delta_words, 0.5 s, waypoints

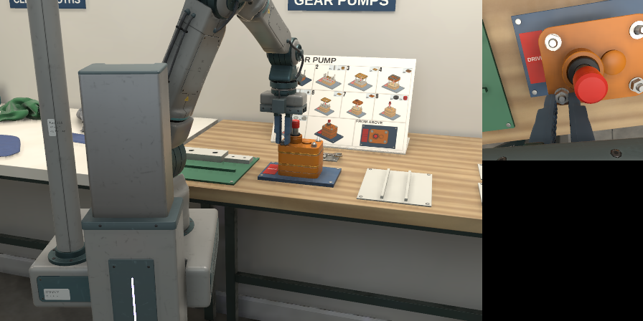R 105 390 1380, 0 100 0, 93 0 -37, 12. Camera 492, 0 31 95, 100 1 0

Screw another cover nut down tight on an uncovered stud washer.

R left 3 up 1 away 6 cw 66 close 12
